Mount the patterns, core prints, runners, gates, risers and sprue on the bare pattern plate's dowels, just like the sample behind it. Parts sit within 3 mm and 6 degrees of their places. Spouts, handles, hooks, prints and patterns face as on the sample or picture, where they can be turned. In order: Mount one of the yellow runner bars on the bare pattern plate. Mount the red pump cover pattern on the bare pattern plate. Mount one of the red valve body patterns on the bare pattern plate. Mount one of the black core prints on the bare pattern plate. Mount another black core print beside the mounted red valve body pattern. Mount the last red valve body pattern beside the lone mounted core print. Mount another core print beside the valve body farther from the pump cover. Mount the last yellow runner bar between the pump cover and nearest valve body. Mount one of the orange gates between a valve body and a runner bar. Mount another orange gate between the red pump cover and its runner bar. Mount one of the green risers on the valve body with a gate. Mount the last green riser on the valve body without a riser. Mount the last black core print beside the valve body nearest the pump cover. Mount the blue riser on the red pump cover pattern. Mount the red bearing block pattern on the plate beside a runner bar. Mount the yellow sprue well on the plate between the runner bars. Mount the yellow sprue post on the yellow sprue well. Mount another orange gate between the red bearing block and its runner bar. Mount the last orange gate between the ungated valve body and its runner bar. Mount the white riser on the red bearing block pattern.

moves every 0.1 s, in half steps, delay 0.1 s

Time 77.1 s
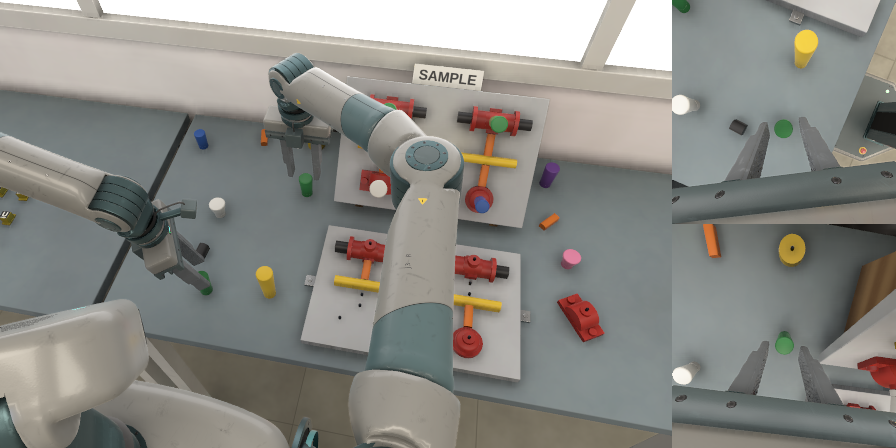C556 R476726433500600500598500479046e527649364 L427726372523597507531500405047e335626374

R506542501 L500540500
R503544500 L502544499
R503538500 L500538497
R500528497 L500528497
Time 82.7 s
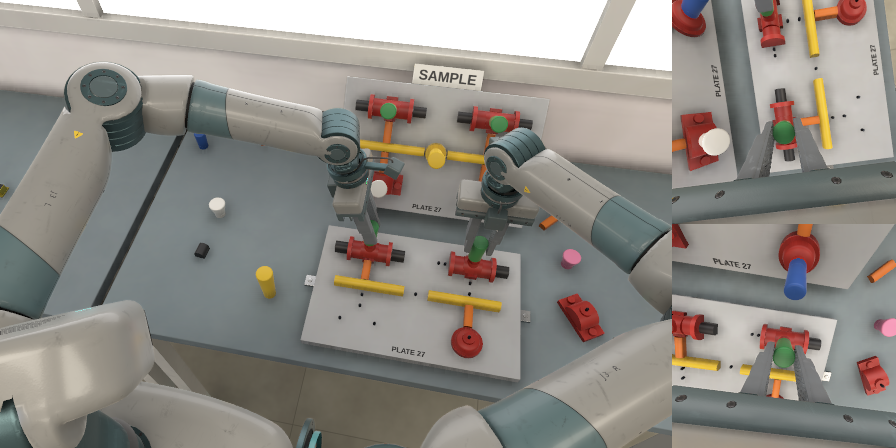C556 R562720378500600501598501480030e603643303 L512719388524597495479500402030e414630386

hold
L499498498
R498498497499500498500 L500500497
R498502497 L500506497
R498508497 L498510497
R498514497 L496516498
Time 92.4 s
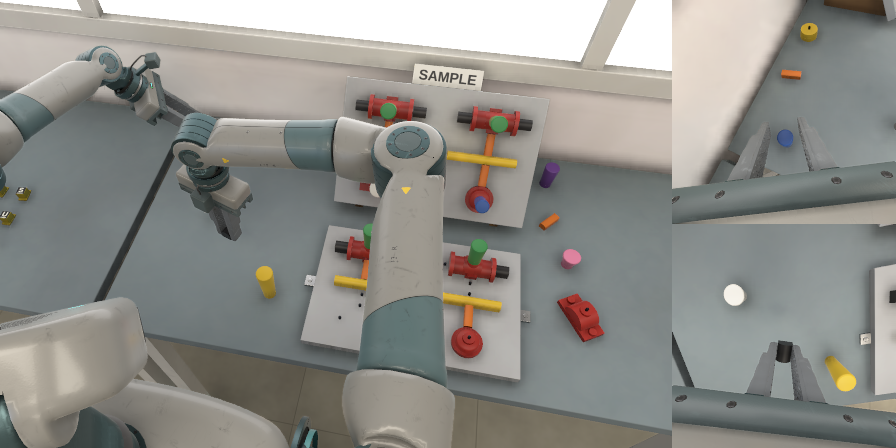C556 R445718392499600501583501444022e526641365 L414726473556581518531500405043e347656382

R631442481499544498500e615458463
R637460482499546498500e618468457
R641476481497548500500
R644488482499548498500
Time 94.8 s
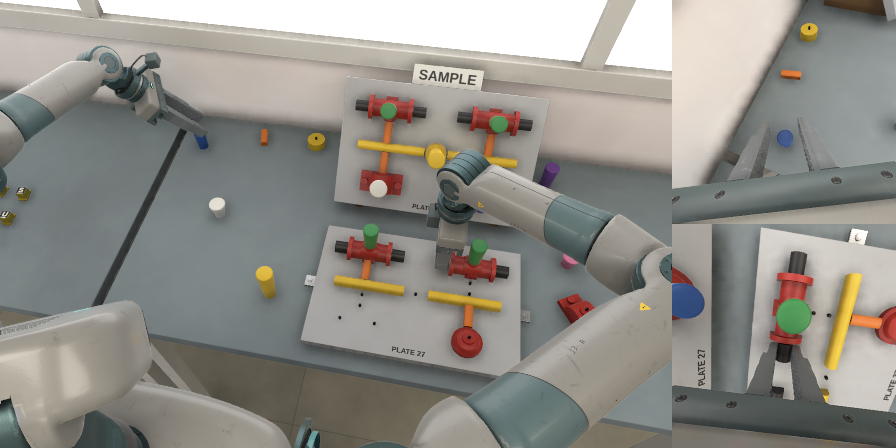C556 R547735381500600500479500402022e597647315 L414726473556581518531500405043e347656382

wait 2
R499498498
hold
R496498498
hold
R499498498
hold
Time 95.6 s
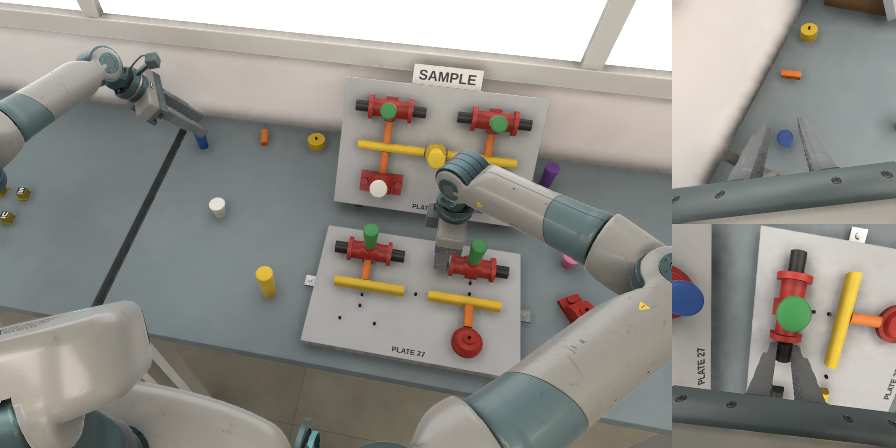C556 R547735381500600500479500402022e597647315 L414726473556581518531500405043e347656382

hold
R503500498 L499504498503500500500
R505500496500502500500 L499512498
R505502496 L499520498
L500524500
R500506497 L500528500
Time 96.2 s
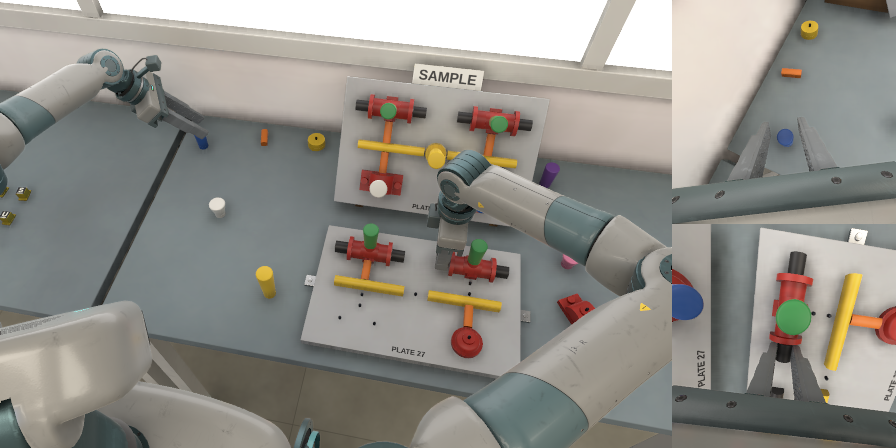C556 R547735381500600500479500402022e597648314 L414728473556581519531501405043e347658382

R499510498 L500530497
R499514498 L499528498
R499516498 L498526497
R499518498 L498520497
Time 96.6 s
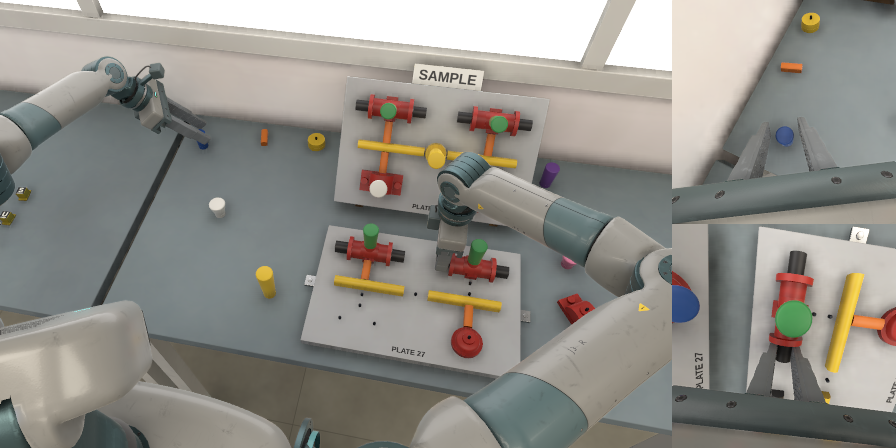C556 R547737381500600500478500402022e597649315 L414733474556581519531501405043e348661382

R500520497 L500514497
L502506499
hold
hold
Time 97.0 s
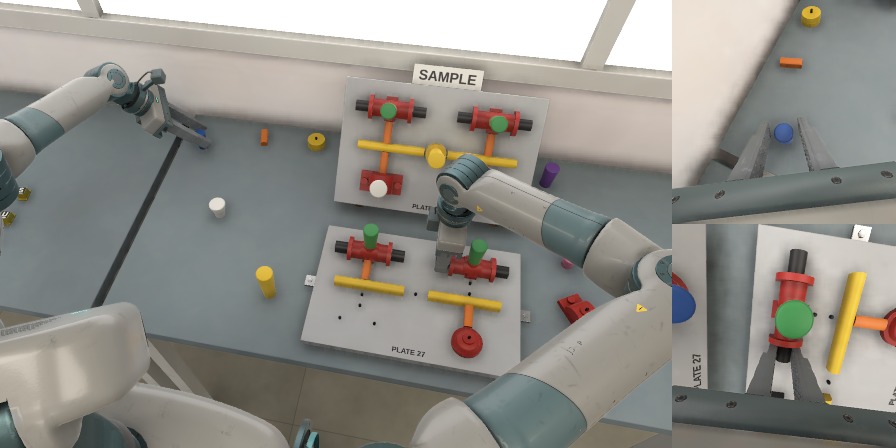C556 R547738381500600500478500402022e597649315 L414736473556581519531501405043e349663382

L502500499500500500460
L500498497500500500460e508496504
L500498497500500500468
hold
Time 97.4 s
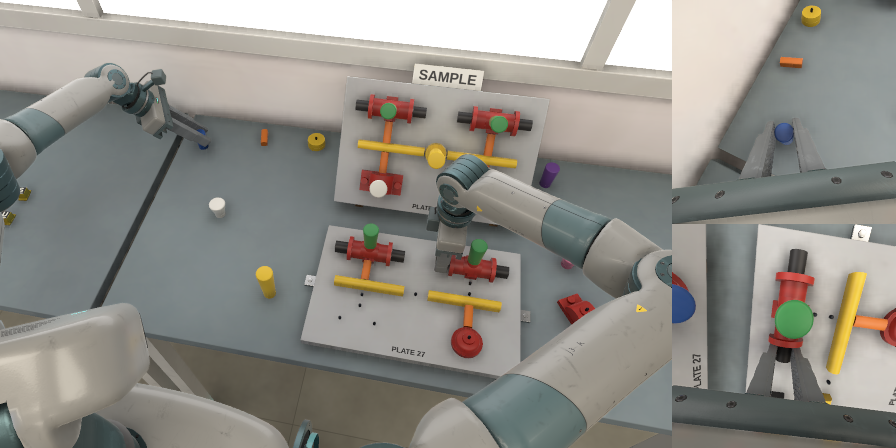C556 R547738381500600500478500402022e597649315 L414736473556581519531501405026e349662382

hold
R500510497 L500500500
R500506497
R500504497
hold
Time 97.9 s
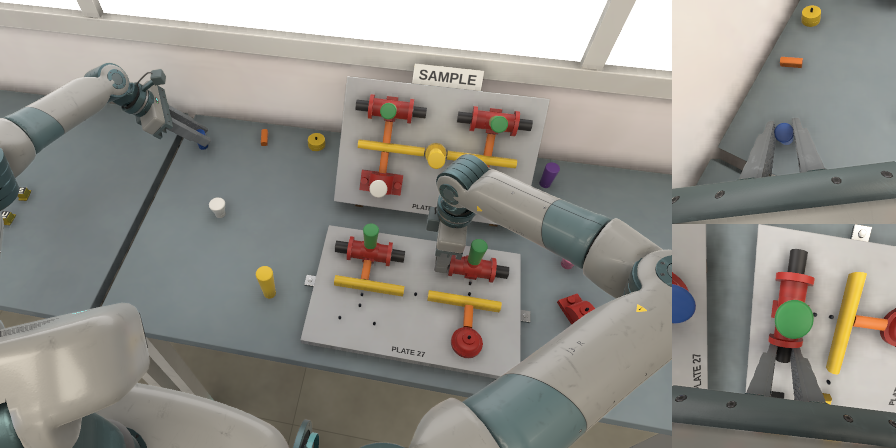C556 R547738381500600500478500402022e597649315 L414736474556581519531501405026e349662382

hold
R499504498500500500510
R499504498500500500506 L500500497
hold
hold
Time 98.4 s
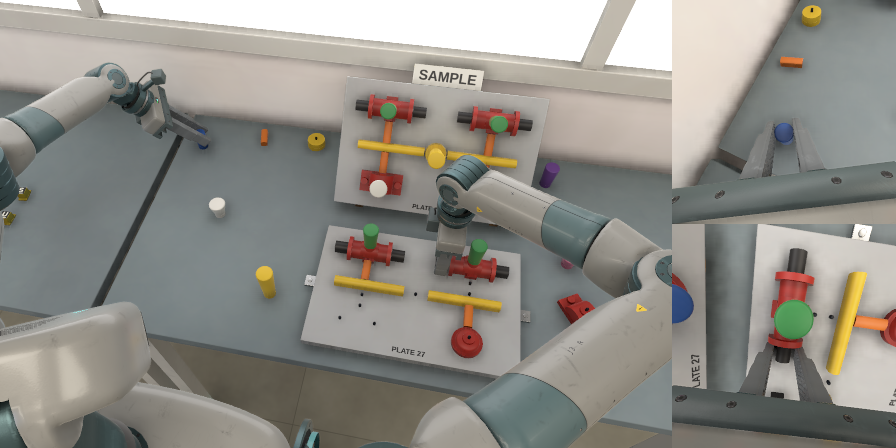C556 R547738381500600500478500402027e597649315 L414736474556581519531501405026e349662382

L500498497
R502490499 L502488496
R502478499 L506472491
R500460497 L516446475502502499500
R499448496 L529426456502504499500
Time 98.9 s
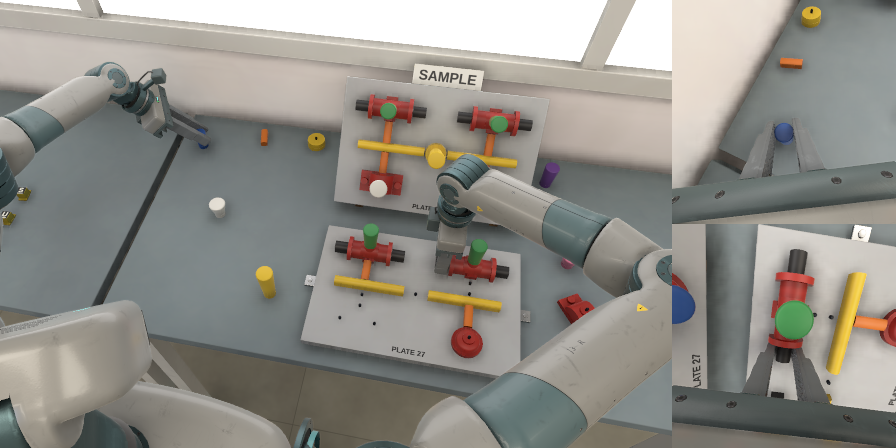C556 R547736381500600500478500402028e597648314 L415734473556581519531501405026e347660382

R499442496 L545416434500506500500
R500444493500502500500 L560418417500508500500e468440491
R502456486500504500500 L573428405500510500500
R504470472500510500500 L579442398500510500500
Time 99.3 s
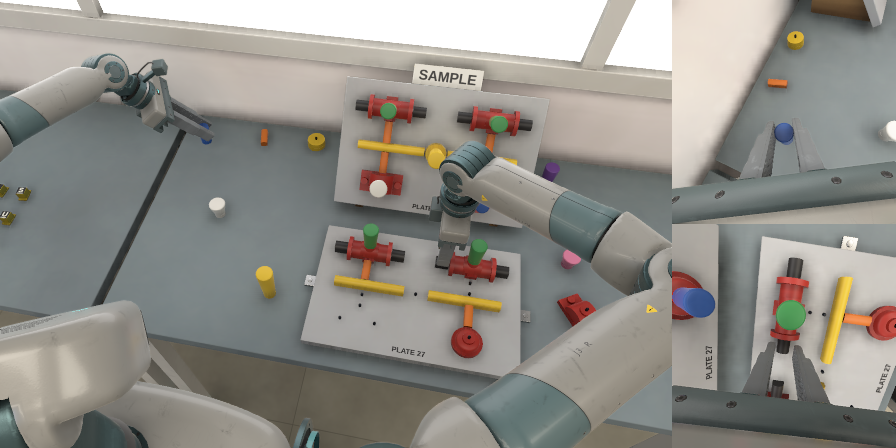C556 R547727381500600500478500402028e598644313 L423721463556581518528502404026e339650379

R508484451500516500500 L584462392497512500500
R513492430500522500500 L585478391497512500500
R518496414500526500500 L590490390499512498500e511480504
R524498402500530500500e534500422 L593496390500512500500e523478510
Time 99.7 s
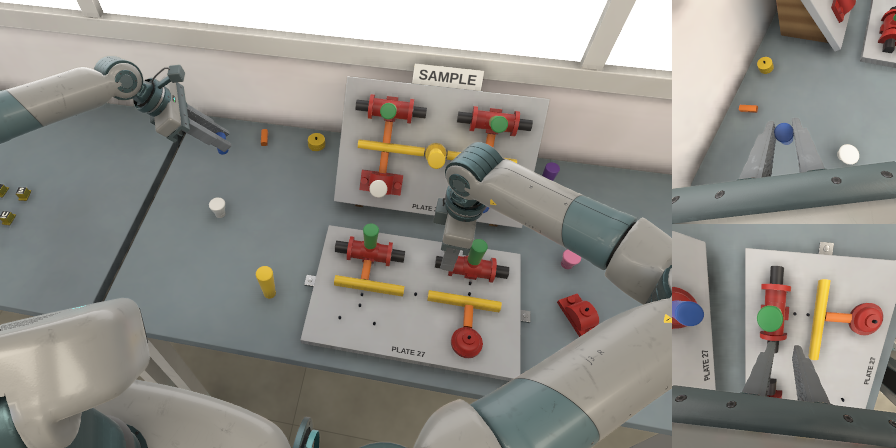C556 R549725372500600501469501405028e602643304 L437715445557581514522501402026e337644378

R531498399500532500500 L593498390500512500500e527478512
R539498398498534501527 L594498392500512500500e538480517
R547500402498534501500 L592500393499512498500
R556500408498534501500 L593498395499512498500
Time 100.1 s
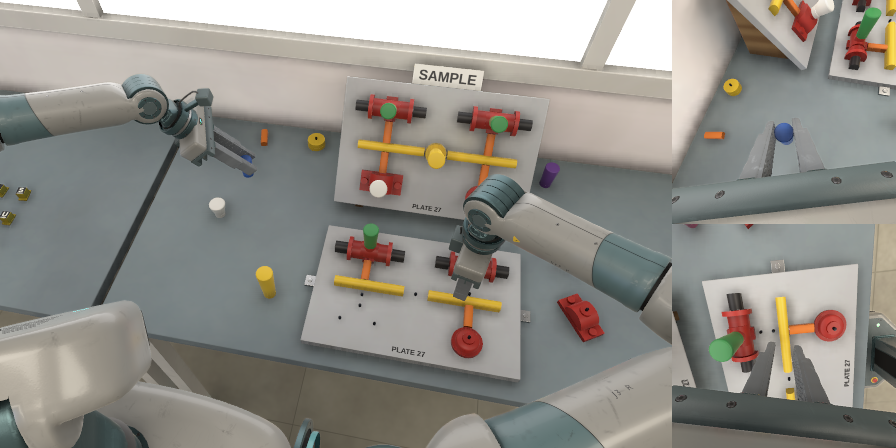C556 R555724356500600501451501413048e608644288 L453715427558581511516502401026e342640380

R567500417500534500500 L595500396500510500500
R579498428500534500500 L596500398500510500500e569482525
R588498444500534500500 L597498397500510500500e576480525
R597498462497534500500 L597498399500512500500e584482525
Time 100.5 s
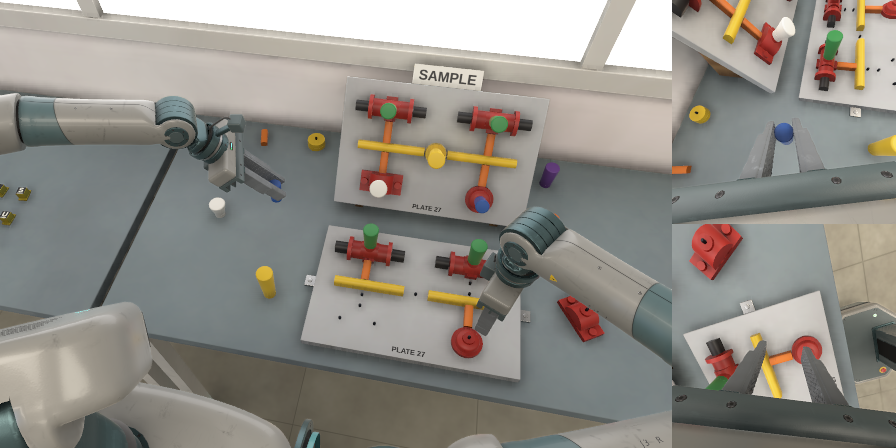C556 R567725342500600501435501424055e612645268 L470715410558581507510502400026e353637384

R601498481497534500500 L597500399500512500500e585490523
R605498496499534498500 L598500401499512498500e591494521
R603498510500534500500 L598500401499510498500
R603498520502534499500 L599500403499510498500
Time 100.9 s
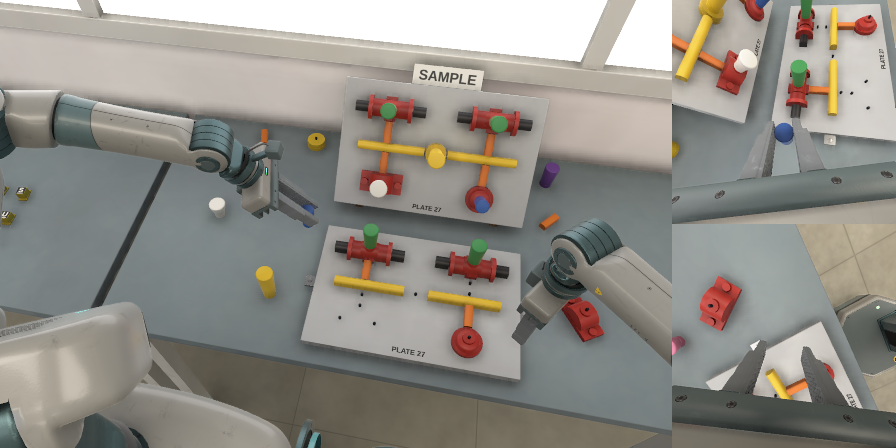C556 R584725340499600500421500439055e612646259 L487715394559581503503501400026e368635388

R600496530502534499500 L601498404500510500500
R598498537500534497500 L601498404500512500500e618502507
R586498541499532498500 L602498406500512500500e621500501
R574498539500528497500 L603498407500512500500
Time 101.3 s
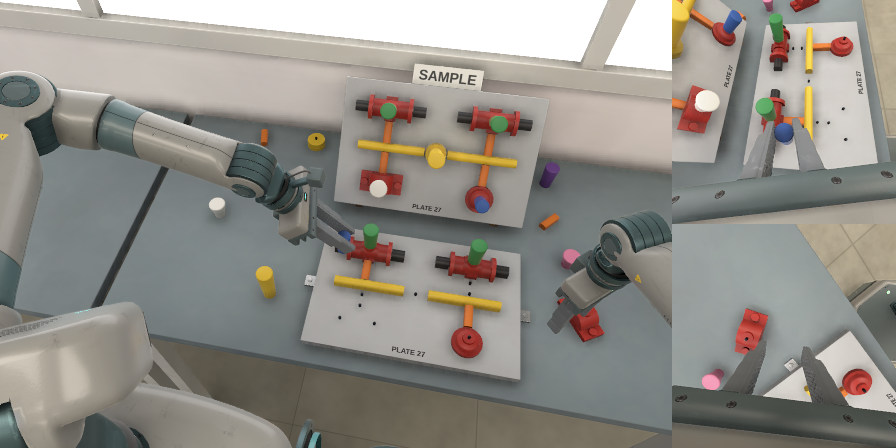C556 R602725345499600500410499456055e612646262 L505715378558581499497501400026e387635390

R556504531500522497500 L603498407499510498500
R540512523502514499500 L605498406500510497500
R521518512502508499500 L606498408500510497500e624512479
R509518506 L607498409502510499500
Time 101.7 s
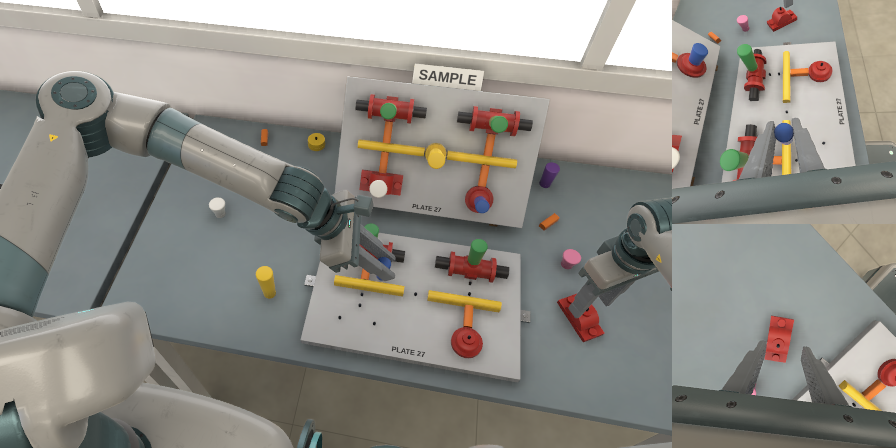C556 R611726350499600500406499467055e612646266 L523715362558581495490501400026e408637388

R501512502 L608498411500510500500
L607498412500510500500
L605498416499510498500e616512455
L598500421500510497500
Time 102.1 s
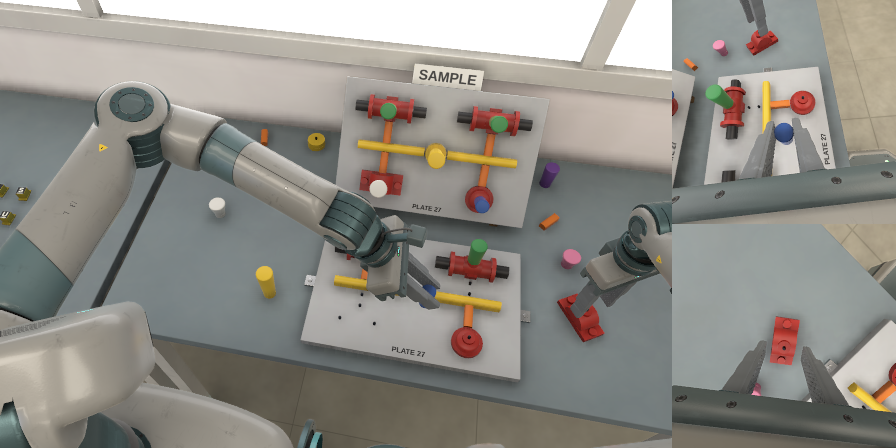C556 R612729351500600500405500468055e612646266 L542716348557581492484501401026e429638382

L581512434500508497500
L561526452502506499500
L534534472
L515536486
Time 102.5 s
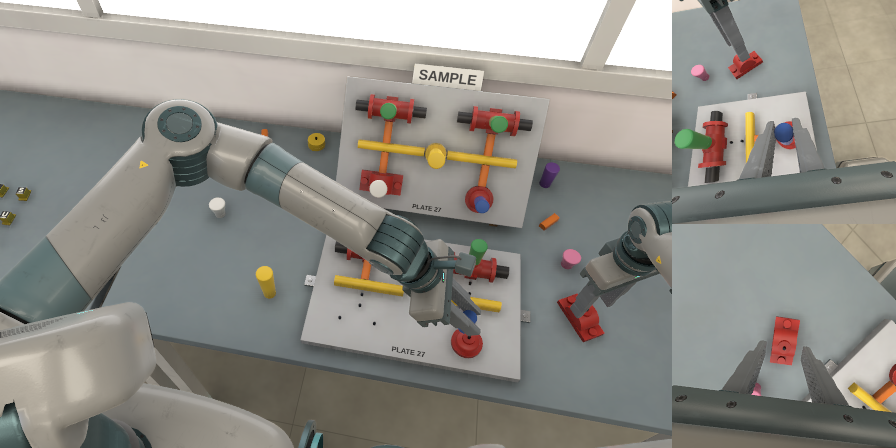C556 R612729351500600500405500468055e612646267 L556718338557581489480501402026e441642376

L504524495
L499512498
hold
hold
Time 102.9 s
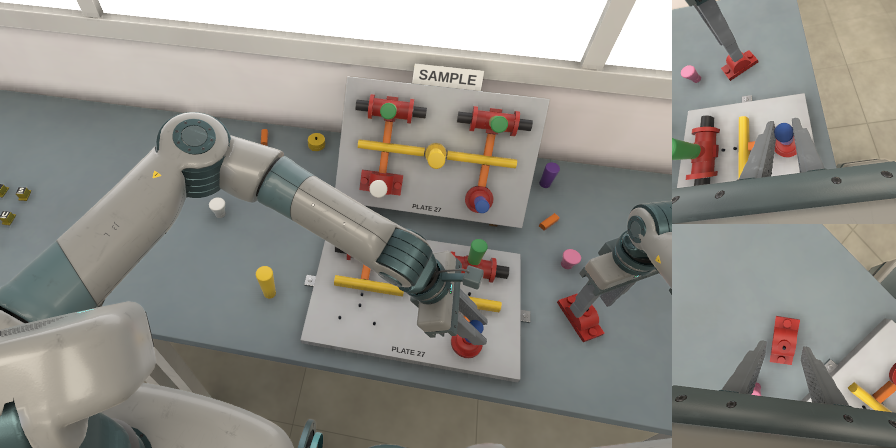C556 R612729351500600500405500468055e612646267 L557723337558581489480501402026e442644375

hold
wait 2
L494498499
R496496498 L493498500
L493498500
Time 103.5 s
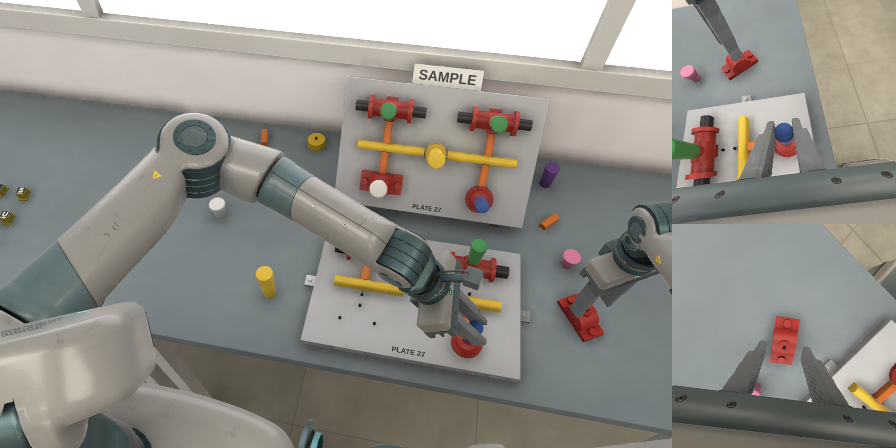C556 R612729351500600500405500468055e612646267 L557723337557581489480501402026e442644375

hold
hold
hold
R497508500 L497496500
R497518500499502498500 L498494501497502500500
